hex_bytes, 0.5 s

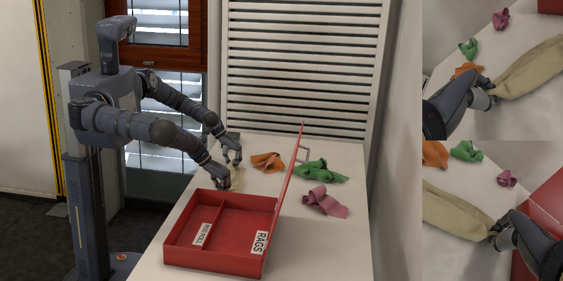R 43 917 1743, 4 100 6, 97 -2 -24, 0, tips 15 42 123, 17 56 126, 3 53 125, -13 48 122, -28 50 109. L 94 918 1971, -1 99 -10, -96 2 29, 0, tips 17 -41 123, 21 -56 126, 4 -53 125, -12 -49 122, -28 -51 109. Base. Camera 1747, 0 38 93, 100 0 0

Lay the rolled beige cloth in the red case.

81F7F874E800800800FFF8008008008008008008008008008008008008008008008247F875B800800800FFF80080080080080080080080080080080080080C80C800800800800
